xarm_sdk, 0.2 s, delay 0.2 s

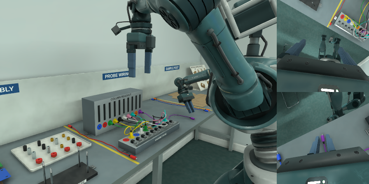R 291 -443 60, -51 27 -82, 47 88 0, 21. L 362 206 377, 0 0 -100, 0 -100 0, 110. Base. Camera 95 779 450, 42 -88 -22, -90 -43 1
right.set_servo_cartesian([290.9, -443.4, 59.5, 179.8, -35.1, 152.3])
right.set_gripper_position(164)
left.set_servo_cartesian([362.3, 205.7, 377.0, -180.0, 0.0, 0.0])
left.set_gripper_position(850)
base.move(0.0, 0.0, 0.0)

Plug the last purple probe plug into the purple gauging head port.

right.set_servo_cartesian([288.3, -448.8, 17.7, 179.8, -35.1, 152.4])
base.move(0.1, -0.2, 0.0)
